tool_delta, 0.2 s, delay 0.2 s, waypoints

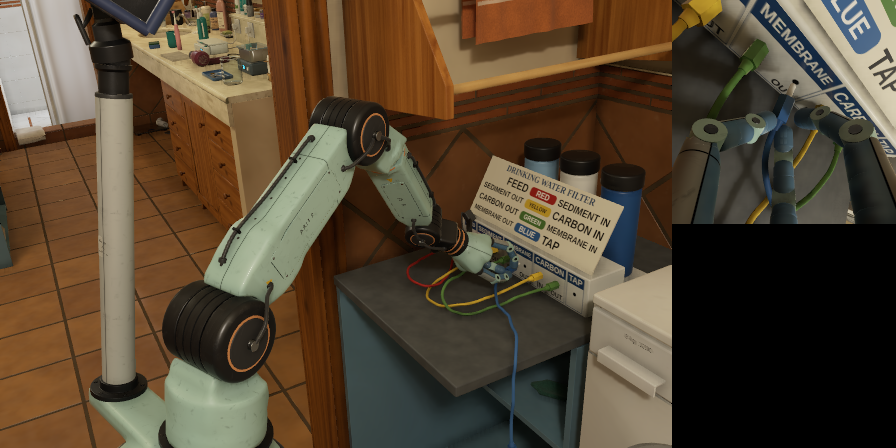R 320 717 1292, 74 62 26, 51 -26 -82, 12, tips 0 -16 145, 17 10 147, -5 3 147. Base. Camera 1487, -3 41 91, 100 7 0

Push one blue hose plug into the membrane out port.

R499503511500499499497t500508496i500500500m507489494 B500500500
